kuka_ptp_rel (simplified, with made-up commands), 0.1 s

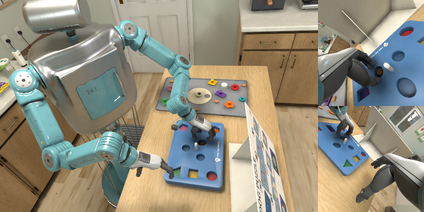R joints 47 13 -31 90 41 -84 -8, 542 -74 162, 0 0 -100, 70 71 0, 96, tips 15 -12 123, 21 106 124, 4 106 125. L joints 45 33 -58 98 14 -93 85, 512 227 52, 0 0 -100, -82 -58 0, 40, tips 15 -17 124, 24 -73 125, 7 -70 125. Torso joints 402. Base. Camera 931 -263 883, -60 41 -68, 66 74 -14

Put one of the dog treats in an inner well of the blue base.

L: PTP_REL {A1 -1.18, A2 2.74, A3 0.91, A4 3.87, A5 0.76, A6 -1.02, A7 0.26}
L: GRIP(32.6)
L: SET_thumb({thumb_x 0.2, thumb_y 0.9, thumb_z 0.0})
